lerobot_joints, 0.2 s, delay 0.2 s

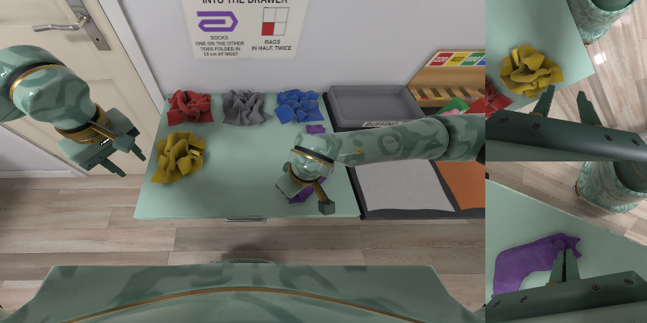R joints 83 38 -101 130 -153 107 26, 354 -144 788, 7 -9 -99, -57 81 -11, 3. L joints 96 67 -89 135 -128 107 -96, 374 258 902, 0 -1 -100, -77 64 -1, 43. Torso joints 254. Base. Head 0 60. Camera 168 0 1271, 50 0 -87, 0 -100 0
{"right_j1.pos": 82.8, "right_j2.pos": 37.9, "right_j3.pos": -100.9, "right_j4.pos": 129.9, "right_j5.pos": -153.1, "right_j6.pos": 106.9, "right_j7.pos": 26.0, "right_grip.pos": 3, "left_j1.pos": 95.7, "left_j2.pos": 66.7, "left_j3.pos": -88.7, "left_j4.pos": 134.9, "left_j5.pos": -128.0, "left_j6.pos": 107.0, "left_j7.pos": -95.7, "left_grip.pos": 39, "t1.pos": 254.2, "forward.pos": 0.0, "left.pos": 0.0, "turn_left.pos": 0.0, "pan.pos": -0.1, "tilt.pos": 60.3}

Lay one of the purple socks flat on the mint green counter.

{"right_j1.pos": 85.0, "right_j2.pos": 44.6, "right_j3.pos": -95.8, "right_j4.pos": 128.8, "right_j5.pos": -142.5, "right_j6.pos": 102.6, "right_j7.pos": 15.8, "right_grip.pos": 1, "left_j1.pos": 95.7, "left_j2.pos": 66.7, "left_j3.pos": -88.7, "left_j4.pos": 134.9, "left_j5.pos": -128.0, "left_j6.pos": 107.0, "left_j7.pos": -95.7, "left_grip.pos": 39, "t1.pos": 254.3, "forward.pos": 0.2, "left.pos": 0.0, "turn_left.pos": 0.0, "pan.pos": -0.1, "tilt.pos": 60.3}
